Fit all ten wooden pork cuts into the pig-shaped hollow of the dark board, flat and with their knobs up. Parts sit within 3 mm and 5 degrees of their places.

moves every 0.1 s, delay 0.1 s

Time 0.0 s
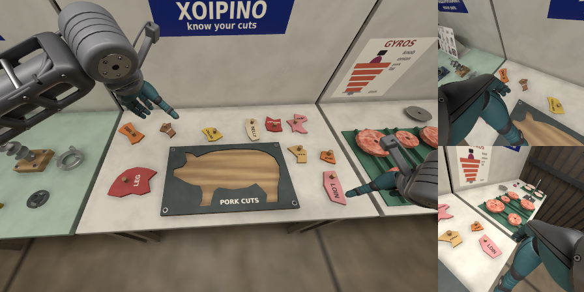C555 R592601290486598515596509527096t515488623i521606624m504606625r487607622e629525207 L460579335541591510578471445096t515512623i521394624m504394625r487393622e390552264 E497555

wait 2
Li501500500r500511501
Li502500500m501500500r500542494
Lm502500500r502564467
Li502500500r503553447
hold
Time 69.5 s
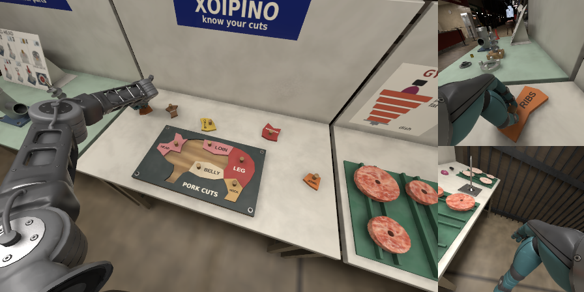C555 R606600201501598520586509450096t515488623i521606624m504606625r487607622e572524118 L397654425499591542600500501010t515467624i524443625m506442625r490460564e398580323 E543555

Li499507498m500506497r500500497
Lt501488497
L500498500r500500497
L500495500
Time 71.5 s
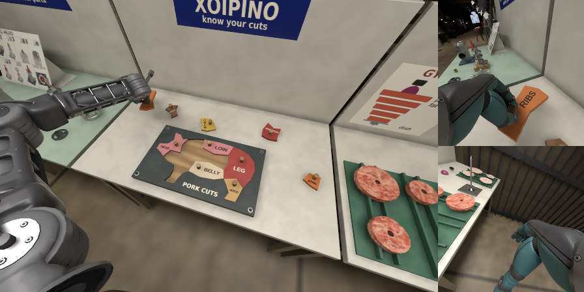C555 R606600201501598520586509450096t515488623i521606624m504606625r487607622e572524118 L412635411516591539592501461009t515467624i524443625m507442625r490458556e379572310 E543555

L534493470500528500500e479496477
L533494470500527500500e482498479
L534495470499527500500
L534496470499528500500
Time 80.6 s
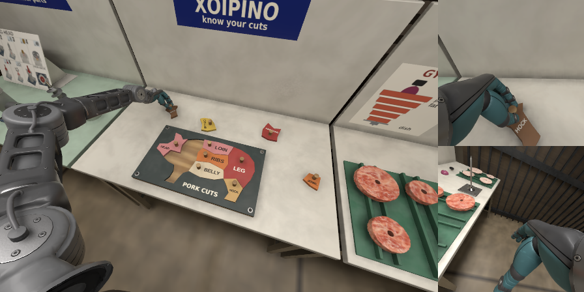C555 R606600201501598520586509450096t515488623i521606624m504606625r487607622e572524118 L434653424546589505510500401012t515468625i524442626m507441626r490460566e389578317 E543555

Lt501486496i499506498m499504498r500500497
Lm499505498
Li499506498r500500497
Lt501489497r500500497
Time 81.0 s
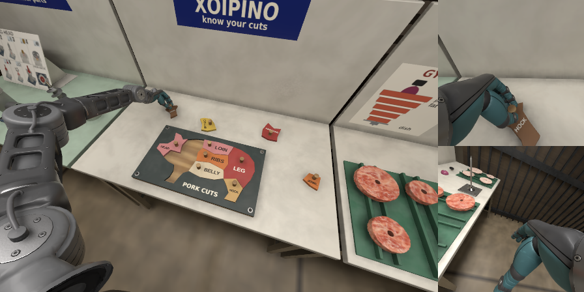C555 R606600201501598520586509450096t515488623i521606624m504606625r487607622e572524118 L434654424546589505510500401009t515466624i524442626m506441625r490460563e389578317 E543555

L500498500
L500495500r500500497
L500490500
L500486500
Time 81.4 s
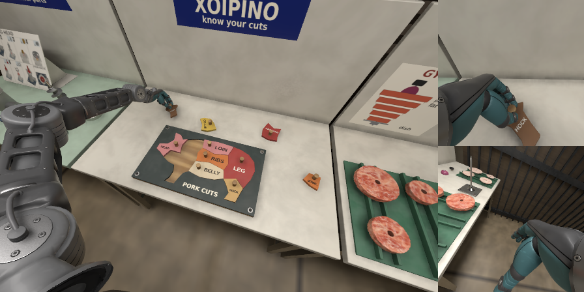C555 R606600201501598520586509450096t515488623i521606624m504606625r487607622e572524118 L434652424546589505510500401009t515465624i524442626m506441625r490460559e388578317 E543555

L500482500i498507498r500499498
L500481501
L499488501
L500496500r500499499
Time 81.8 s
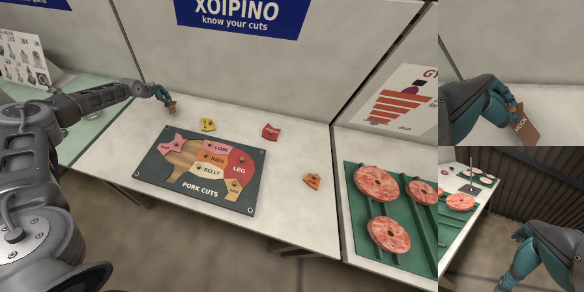C555 R606600201501598520586509450096t515488623i521606624m504606625r487607622e572524118 L434645425546589505510500401009t515466624i524442626m506441625r490459557e386576316 E543555

hold
hold
L502493494500501500500t501490497r500499499
L504486486500503500500
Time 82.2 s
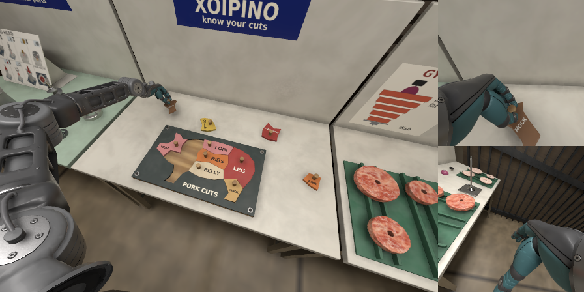C555 R606600201501598520586509450096t515488623i521606624m504606625r487607622e572524118 L434645424546589505510500401009t515466624i523442626m506441625r490458556e386576316 E543555

L506484475500507500500
L509486465500510501500
Re500500501 L512488454500513501500e475491475
L514490447500515501500
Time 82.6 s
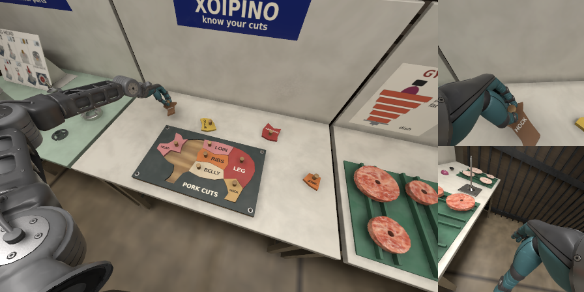C555 R606600201501598520586509450096t515488623i521606624m504606625r487607622e572524118 L437638412545589500499501400009t515466624i523442626m506441625r490457556e379572310 E543555

L515492444500516500500
L515494443499516501500
L515495444499517501500
L516497444500517500500
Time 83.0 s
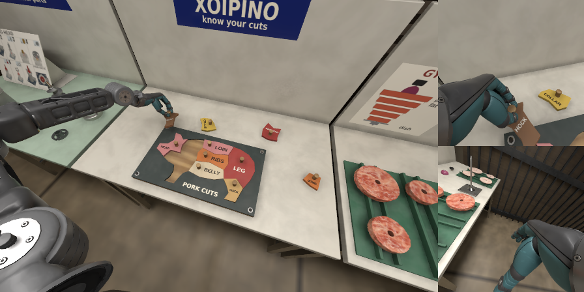C555 R606600201501598520586509450096t515488623i521606624m504606625r487607622e572524118 L443635389543590491477501403009t515466624i523442626m506441625r490457556e369568298 E543555

L516499443500516500500
L516501443500516501500
L515502443500517501500e489499478
L516504444500517500500e489501478
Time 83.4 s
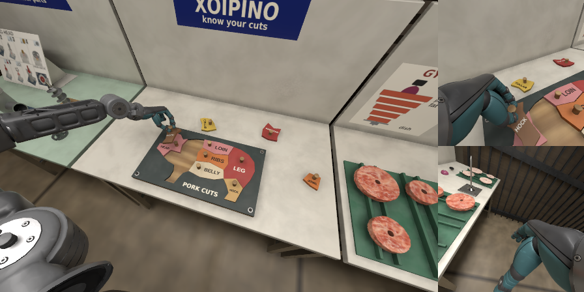C555 R606600201501598520586509450096t515488623i521606624m504606625r487607622e572524118 L450635365538591482455501411009t515466624i523442626m506441625r490457556e363565288 E543555

L516506444500516500500
L515509445500515501500
L513512452500514501500
L511514461500512500500
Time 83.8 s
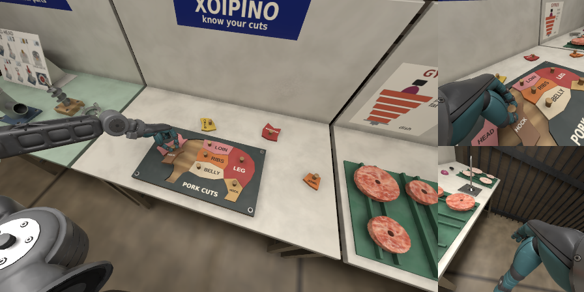C555 R606600201501598520586509450096t515488623i521606624m504606625r487607622e572524118 L456638341532591475436501423009t515466624i523442626m506441625r490457556e360564280 E543555

L508515472500508500500
L505515481500505500500
L503513489499503500500
L501510496
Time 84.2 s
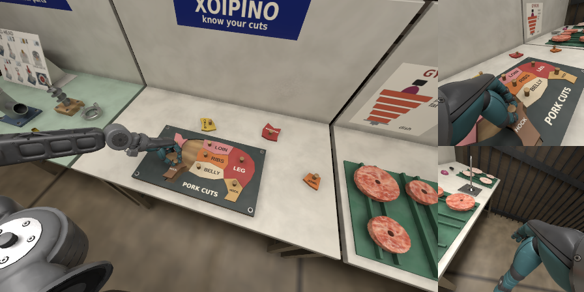C555 R606600201501598520586509450096t515488623i521606624m504606625r487607622e572524118 L459644329529591471428502431009t515466624i523442626m506441625r490457556e360564279 E543555

hold
L500502500500500500500
L500500500
hold
hold
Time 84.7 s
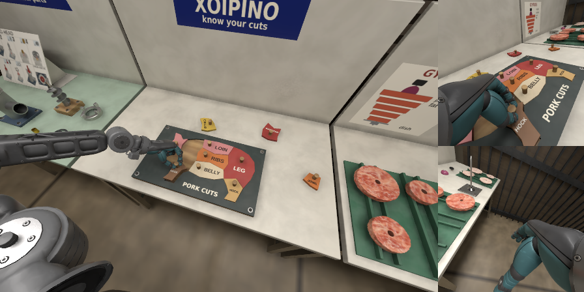C555 R606600201501598520586509450096t515488623i521606624m504606625r487607622e572524118 L459646329529591471428501431009t515466624i523442626m506441625r490457556e360564280 E543555

L501501500
L502503499500500501500
L502503499
L501503500
L500505500
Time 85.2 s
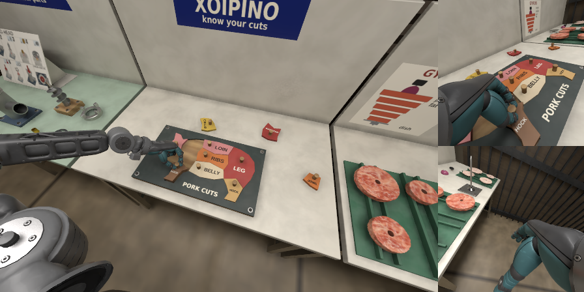C555 R606600201501598520586509450096t515488623i521606624m504606625r487607622e572524118 L459647329528591471428501431009t515466624i523442626m506441625r490457556e360564281 E543555

L499508500
L500508500
L500506500
L500503500
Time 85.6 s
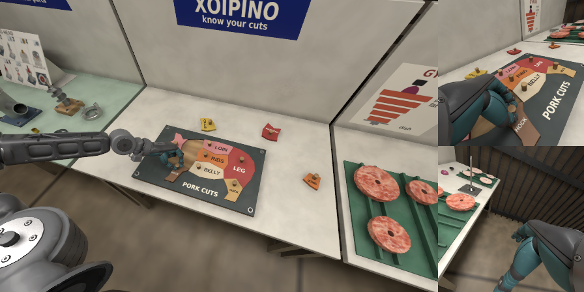C555 R606600201501598520586509450096t515488623i521606624m504606625r487607622e572524118 L459649329529591471428501431009t515466624i523442626m506441625r490457556e361564283 E543555

L499502499
hold
hold
L500500500t500493498i499506498m500504498
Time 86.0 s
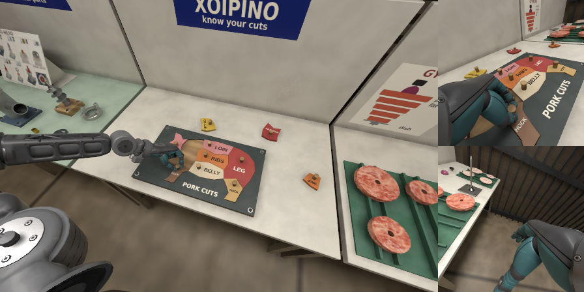C555 R606600201501598520586509450096t515488623i521606624m504606625r487607622e572524118 L459650329529591471428501431009t515466624i523442626m506441625r490457556e361564283 E543555

L500499500t500498499i500502499m500501499
Lt500501500i500499500m500499500
L500497500t500503500i500496500m500496500
L501491500t500504500i500494500m500495500
L504483500t500517500i500481499m500482500r500502504e498502494
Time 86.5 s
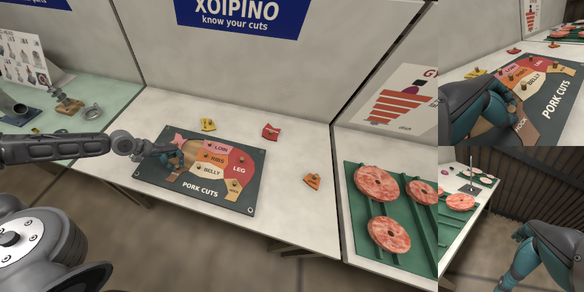C555 R606600201501598520586509450096t515488623i521606624m504606625r487607622e572524118 L459649329528591471428501431014t515468624i524440626m506439625r490457556e361564283 E543555

L513474500500501500500i500484500r500503506
L524468500t500511500m500488500r500503507
L540468499500502500500r500501506
L552472499499503500500r500500504
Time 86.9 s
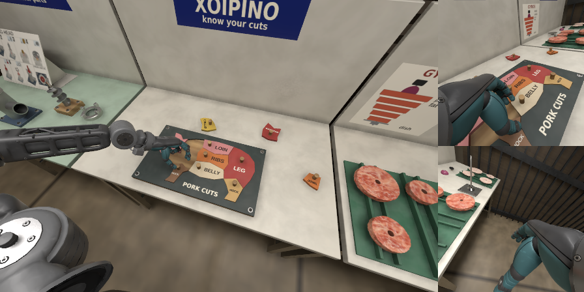C555 R606600201501598520586509450096t515488623i521606624m504606625r487607622e572524118 L469637329528592471427501432046t515483624i524423626m506422625r490460563e362564285 E543555

L561478499499504499500r500499503
L564484500499504499500
L565489499499503499500
L564493499499503499500
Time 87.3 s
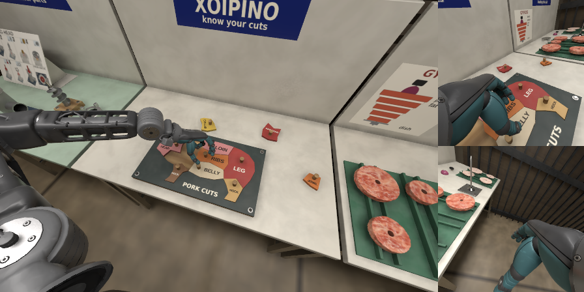C555 R606600201501598520586509450096t515488623i521606624m504606625r487607622e572524118 L491630328527591468423500436046t515483624i524423626m506422625r490460566e371568301 E543555

L564496499500503499500
L565498499500504499500
L565500499500504499500e560510535
L565502498499503499500
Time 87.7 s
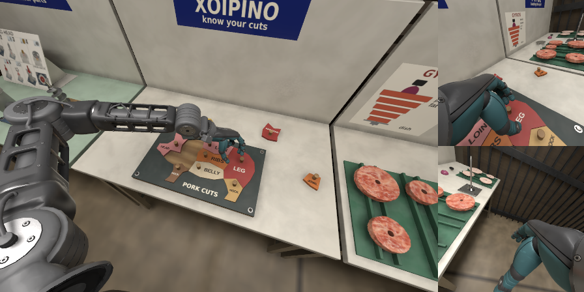C555 R606600201501598520586509449096t515488623i521606624m504606625r487607622e572524118 L518628328526590466420500440046t515483624i524423626m506422625r490459566e392576320 E543555

L564503499500503499500
L564506498500503499500
L564507499500503499500
L564508499499503499500
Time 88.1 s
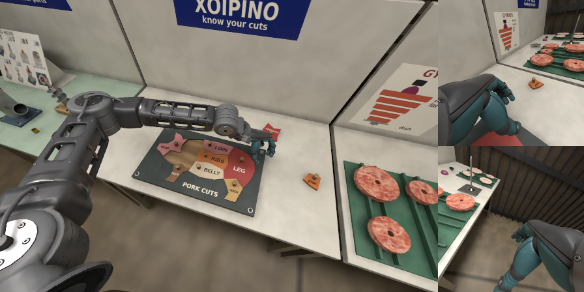C555 R606600201501598520586509449096t515488623i521606624m504606625r487607622e572524118 L549630327524590463417500445046t515483624i524423626m506422625r490459566e425581331 E543555

L564510499499504499500e564507501
L563513499500504499500
L563515500500503499500
L560518499500503499500
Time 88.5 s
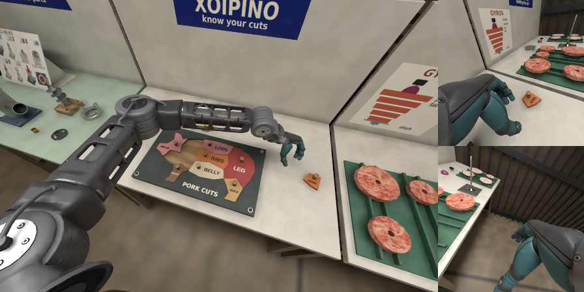C555 R606599201501598520586509450096t515488623i521606624m504606625r487607622e572524118 L572634326523589461414500449046t515483624i524423626m506422625r490459566e446583331 E543555

L552519499500502499500
L540520500500502499500
L525520501
L514517502
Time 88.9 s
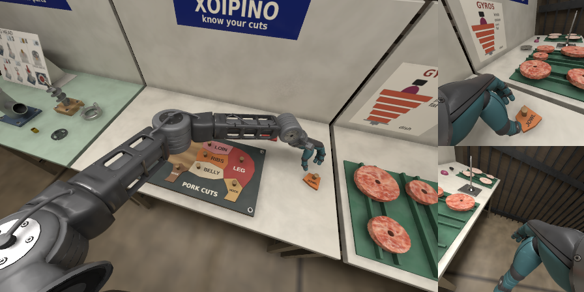C555 R606599201501598520586509449096t515488623i521606624m504606625r487607622e572524118 L593642326522589459412500452046t515483624i524423626m506422625r490459566e469589323 E543555

L506510501
hold
hold
hold
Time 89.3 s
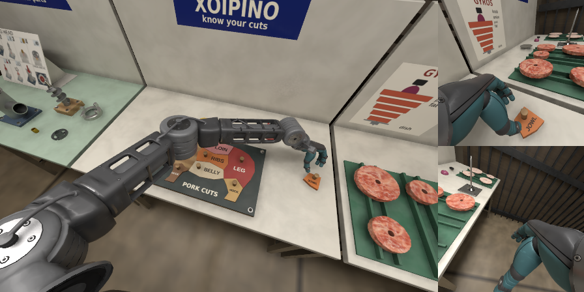C555 R606599201501598520586509450096t515488623i521606624m504606625r487607622e572524118 L595645326522589459412500452046t515483624i524423626m506422625r490459566e474591320 E543555

L502506496t500495500i500505500m501504500
L505512492
L507515489i500506500m500504500
L507514489t500496500i500506500m500504500
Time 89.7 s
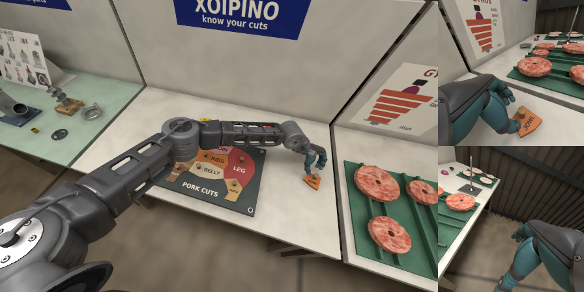C555 R606600201501598520586509450096t515488623i521606624m504606625r487607622e572524118 L597649323522589459412500452037t515479624i524428626m507426625r490459566e475593319 E543555

L506512490t500496500i500506500m500504500e508503494
L504509493t500496500i500506500m500504500e506501496
L503505496t500496500i500506500m500504501
Lt500496500i500506500m500504501
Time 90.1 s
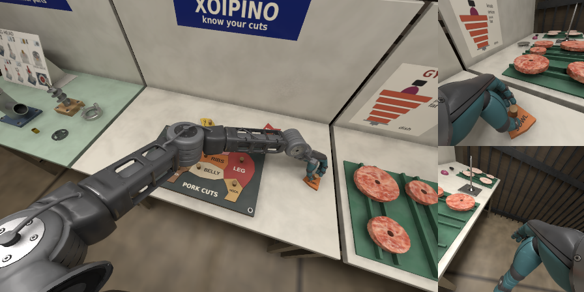C554 R605597205501598520586509450096t515488623i521606624m504606625r487607622e571521122 L597650324523589460412500452028t515475624i524434626m506430625r490459566e476591320 E543555

Lt500496500i500506500m500505500
Lt500495500i500506500m500506500
Lt500495500i500506500m500506500
Lt500495500i500506500m500505500
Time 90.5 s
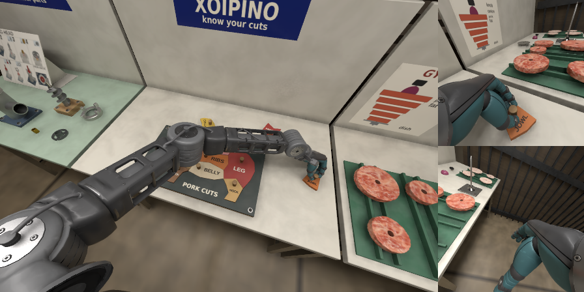C555 R606600201501598520586509450096t515488623i521606624m504606625r487607622e572524118 L599653320523589460412500452017t515471624i524441626m506436626r490459566e478595317 E543555

Lt501500500i500503500m500506500
Lt500501500i500501499m500506500
Lm500506500
Lm500506499
